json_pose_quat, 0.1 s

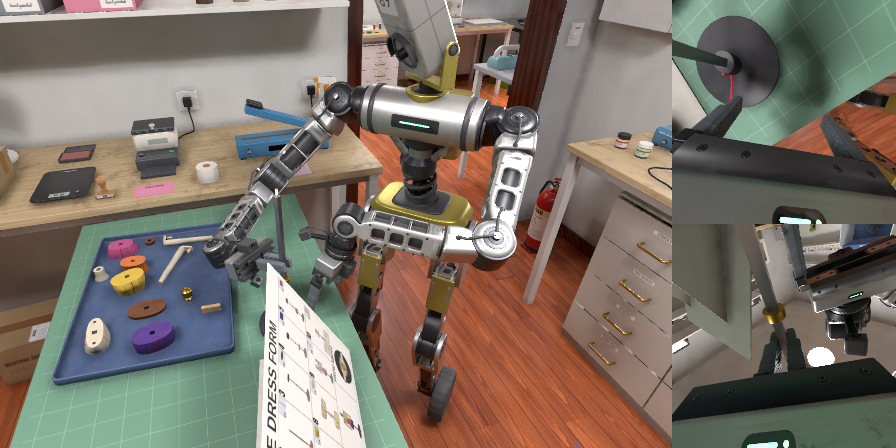R 501 -128 179, 8 96 26, -100 8 0, 9. L 414 -79 54, 12 -23 -97, -99 4 -13, 110. Base. Camera 1057 302 751, -73 -40 -56, -48 88 0
{"right": {"position": [0.501, -0.128, 0.179], "rotation": [0.583, -0.414, 0.448, 0.537], "gripper": 0.009}, "left": {"position": [0.414, -0.079, 0.054], "rotation": [0.038, 0.682, -0.719, 0.126], "gripper": 0.110}, "base": [0.000, 0.000, 0.000]}

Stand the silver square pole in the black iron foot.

{"right": {"position": [0.501, -0.128, 0.174], "gripper": 0.000}}
